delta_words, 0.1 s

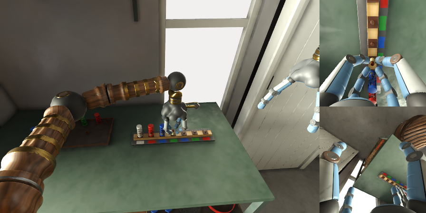R 496 352 456, 0 100 0, -99 0 10, 195, tips 0 -110 179, 109 0 179, 0 109 179, -109 0 179. L 71 594 581, 1 100 0, 76 -1 -65, 29, tips 0 25 179, 24 0 178, 0 -24 179, -24 0 179. Base. Camera 664, 0 61 79, 100 0 0

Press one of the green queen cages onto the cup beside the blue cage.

R right 0r500500500 L left 3 up 29 open 11t500505500i506500500m500494500r494500500 B500500500
